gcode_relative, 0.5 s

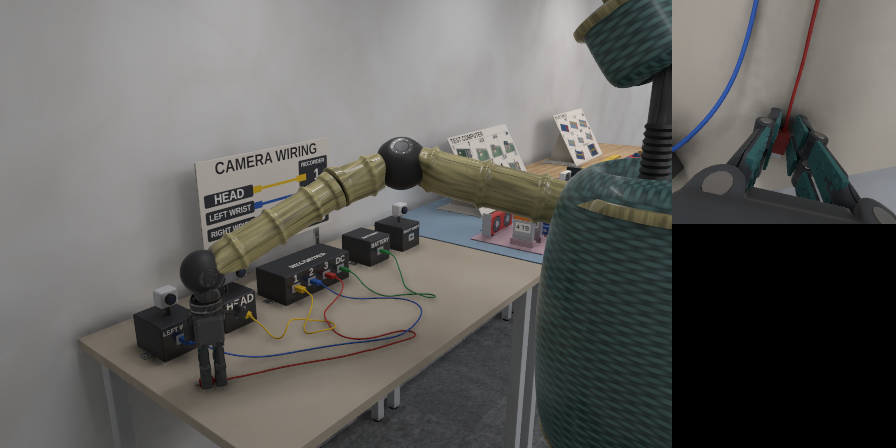R 750 337 838, -1 1 -100, -84 55 1, 18. Base. Camera -122 969 1485, 61 -73 -30, -77 -63 -3

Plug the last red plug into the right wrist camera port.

G91 G1 X0.3 Y0.3 Z-0.4 A0.1 B0.2 C0.0 S0.2
